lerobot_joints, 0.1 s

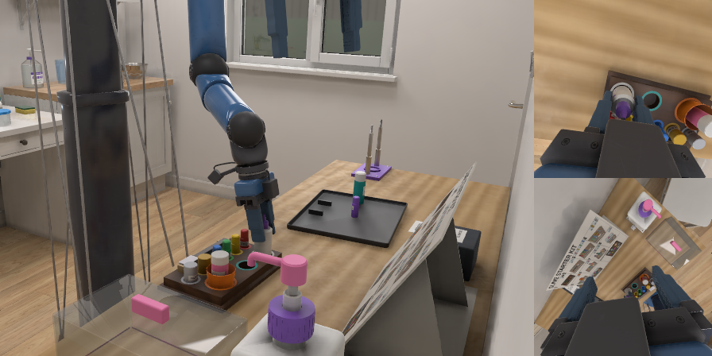R joints -11 60 58 0 -109 33, 731 -84 483, 15 3 -99, -36 -93 -8, 94. L joints -23 2 80 -9 -72 45, 457 93 77, 21 7 -98, 34 -94 0, 37. Torso joints 845. Base. Camera 1193 -606 517, -69 66 -30, 68 73 4
{"right_j1.pos": -11.4, "right_j2.pos": 59.9, "right_j3.pos": 58.0, "right_j4.pos": 0.1, "right_j5.pos": -109.0, "right_j6.pos": 32.9, "right_grip.pos": 100, "left_j1.pos": -22.8, "left_j2.pos": 2.0, "left_j3.pos": 79.6, "left_j4.pos": -8.8, "left_j5.pos": -72.3, "left_j6.pos": 44.7, "left_grip.pos": 39, "t1.pos": 845.0, "forward.pos": 0.0, "left.pos": 0.0, "turn_left.pos": 0.0}

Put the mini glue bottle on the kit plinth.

{"right_j1.pos": -11.4, "right_j2.pos": 59.9, "right_j3.pos": 58.0, "right_j4.pos": 0.1, "right_j5.pos": -109.0, "right_j6.pos": 32.9, "right_grip.pos": 100, "left_j1.pos": -22.7, "left_j2.pos": 2.5, "left_j3.pos": 77.3, "left_j4.pos": -8.9, "left_j5.pos": -70.4, "left_j6.pos": 44.9, "left_grip.pos": 33, "t1.pos": 845.0, "forward.pos": 0.1, "left.pos": 0.1, "turn_left.pos": 0.0}
